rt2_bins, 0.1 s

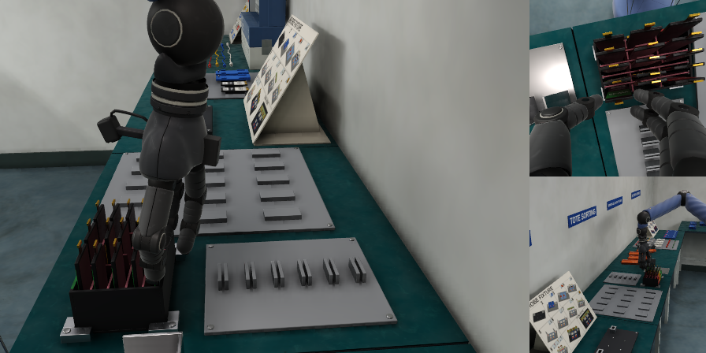R 568 -452 92, -15 4 -99, 41 91 -2, 49, tips 0 -37 177, 15 35 178, -15 34 178. Camera 535 -1006 416, 25 89 -39, 96 -27 0

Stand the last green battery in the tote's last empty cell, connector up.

0 129 127 129 128 128 128 173 128 128 128 128 128 128 128 128 128
